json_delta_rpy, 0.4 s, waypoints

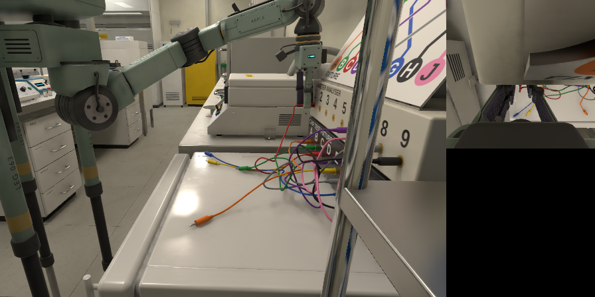R 775 179 182, 7 1 -100, 8 -100 0, 20. Base. Camera 638 -609 309, -12 94 -33, 99 13 0

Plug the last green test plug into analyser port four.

{"arm": {"position": {"x": -19.6, "y": -2.3, "z": 10.4}, "rotation": {"roll": -0.1, "pitch": 0.1, "yaw": 0.3}}, "base": {"forward": -0.3, "left": 0.1, "turn_left": 0.0}}
